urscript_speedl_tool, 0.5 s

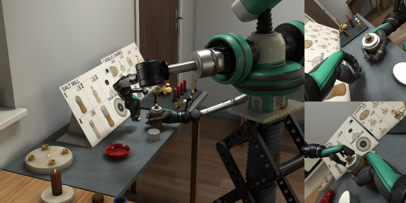R -16 834 1894, -81 10 -58, -59 -5 81, 0, tips 15 36 121, 22 58 123, 5 40 115, -12 51 119, -28 89 109. L -88 829 1907, 1 100 -1, -32 0 -95, 17, tips 15 -31 124, 24 -64 125, 6 -62 124, -10 -43 56, -22 -42 51. Base. Camera 899, 0 37 93, 100 0 0

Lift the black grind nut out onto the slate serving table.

speedl(in_tool([0.000, 0.000, 0.000, 0.00, 0.00, 0.00]), a=5) # right
rq_move(255) # right
set_thumb([0.000, 0.000, 0.000]) # right
set_index([0.000, 0.003, 0.002]) # right
set_middle([0.000, 0.000, 0.000]) # right
set_ring([-0.001, 0.003, 0.003]) # right
set_little([0.001, 0.002, -0.001]) # right
speedl(in_tool([0.002, -0.003, 0.101, 0.02, 0.01, 0.16]), a=5) # left
rq_move(249) # left
set_thumb([0.000, 0.005, 0.002]) # left
set_index([0.001, -0.002, 0.000]) # left
set_middle([-0.001, -0.003, 0.003]) # left
set_ring([0.000, 0.000, 0.000]) # left
set_little([0.000, 0.000, 0.000]) # left
set_base([0.000, 0.000, 0.000])
